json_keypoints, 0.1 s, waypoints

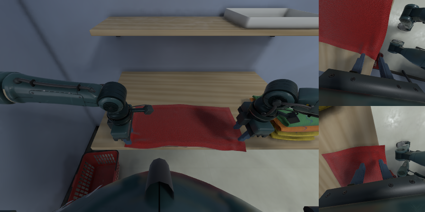R 376 -310 844, 9 -1 -100, -100 4 -9, 40. L 363 114 843, 8 -1 -100, -100 -2 -8, 40. Base. Head 0 45. Camera 110 0 1254, 71 0 -71, 0 -100 0
{"right": {"points": [364.7, -309.1, 963.2, 405.5, -311.0, 846.4, 345.7, -308.8, 840.9]}, "left": {"points": [352.7, 114.7, 962.4, 332.9, 113.2, 840.4, 392.2, 114.4, 845.2]}, "base": [0.0, 0.0, 0.000], "head": [0.000, 0.786]}

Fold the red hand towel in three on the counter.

{"right": {"points": [401.5, -269.3, 972.8, 444.8, -275.8, 857.2, 386.4, -264.0, 850.2]}, "left": {"points": [351.2, 116.8, 964.1, 333.3, 110.3, 842.0, 391.6, 121.3, 847.4]}, "base": [0.1, 0.0, 0.000], "head": [0.001, 0.781]}
